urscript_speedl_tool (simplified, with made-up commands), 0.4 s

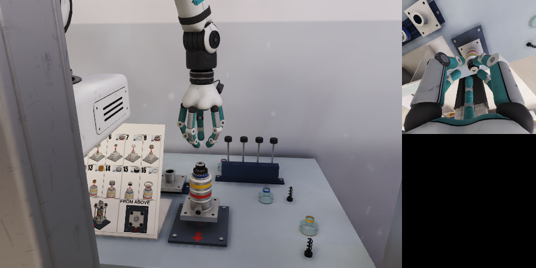R 0 280 747, 0 100 0, 10 0 -99, 36, tips 0 -26 147, 25 -8 147, 15 21 147, -16 21 147, -25 -8 147. Base. Camera 520, 0 34 94, 100 1 0

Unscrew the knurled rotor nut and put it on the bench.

speedl(in_tool([-0.011, 0.082, 0.083, -0.01, 0.01, 1.22]), a=5)
rq_move(196)
set_thumb([0.000, 0.000, 0.000])
set_index([0.000, 0.000, 0.000])
set_middle([0.000, 0.000, 0.000])
set_ring([0.000, 0.000, 0.000])
set_little([0.000, 0.000, 0.000])
set_base([0.000, 0.000, 0.000])
